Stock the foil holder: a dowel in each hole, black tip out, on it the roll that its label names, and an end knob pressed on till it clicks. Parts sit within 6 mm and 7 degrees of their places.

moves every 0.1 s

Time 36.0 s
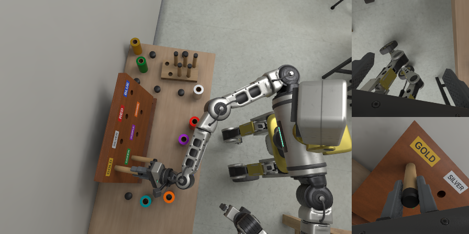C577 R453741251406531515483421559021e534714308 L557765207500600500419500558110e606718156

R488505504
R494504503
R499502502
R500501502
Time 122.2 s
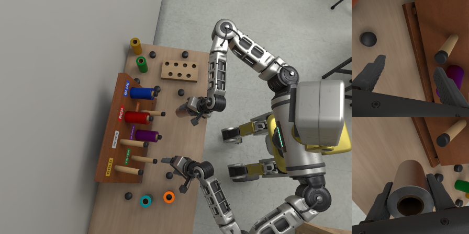C577 R506763317446584509422447533051e544710386 L488770255440579510437446556078e555728187

R478470458503500519500 L504506467497500481500
R478469458503500519500 L503506467497499481500
R479470457503499519500 L501508467496499482500
R479470458503499519500 L500507468496500482500
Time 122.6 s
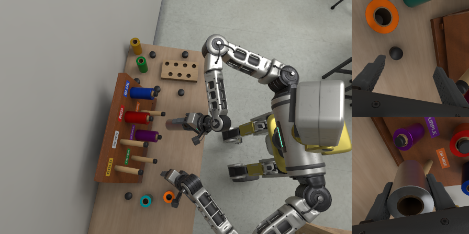C577 R496749298425565512440426530051e533704366 L489773241464593505425468558078e557725185

R479469458503500520500e489485451 L499507468497500481500
R480469458503500520500e493485451 L499507468497500481500
R481470459503500518500e496489455 L499507470497500483500
R483473463503500516500e499492460 L499505473497500485500
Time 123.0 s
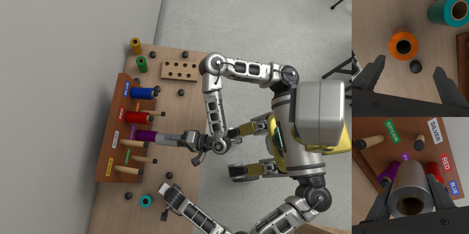C577 R489738282411544515461412527051e530699345 L489776229488599502420489558078e555724187

R488480473502499513500e501494470 L500504480498500489500
R493487483501499508500 L500502488499500493500
R496493493500500504500 L500501495499500496500
hold
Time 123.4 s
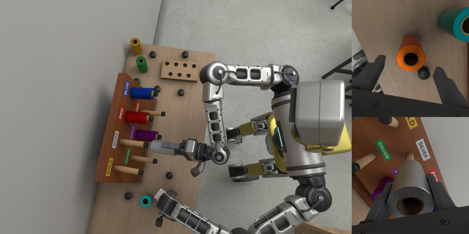C577 R485731274406531515474407525051e530697335 L489777223501600500419501559078e553723191

hold
hold
R495502501
R488504503
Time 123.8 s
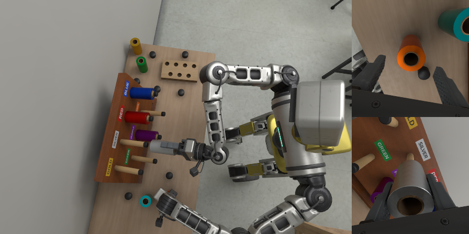C577 R483732274406531515474407525051e530697336 L489777223501600500419501559078e553723191

R484505504
R484505503
R488504502
R492502501 L500500499
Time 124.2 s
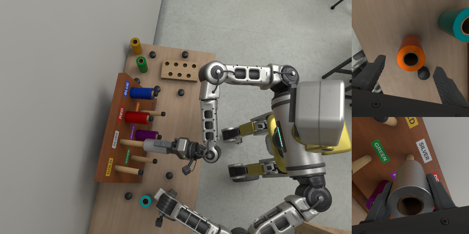C577 R477734275406531515473407525051e529699337 L488777223501600500419501559078e553723191

R497501501
hold
hold
hold
R490503501
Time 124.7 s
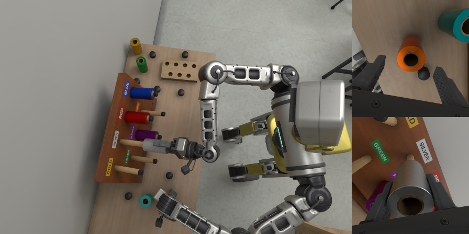C577 R477734276406531515473407525051e529700337 L488777222501600500419501558078e553723191

R478506503 L500501500
R465511506e498508499 L500507501
R457515507e498510499 L500514501
R456515507e498512498 L500524500
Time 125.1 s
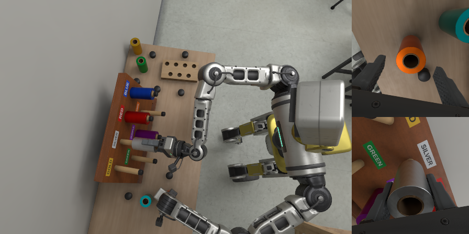C577 R463739278406531515473407525051e529703337 L488780223501600500419501558078e553724191

R460513506 L499532500
R473508504 L500533500500500501500
R485504502 L500527501
L500517500
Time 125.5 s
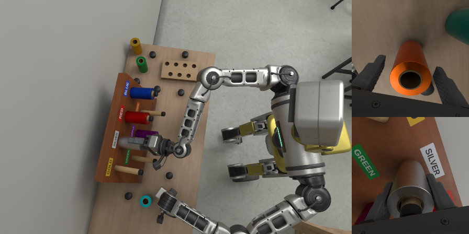C577 R450743279406531515473407525051e528707336 L488793223500600500419500558078e553731192

R497500501 L500509500
L499504500
hold
hold
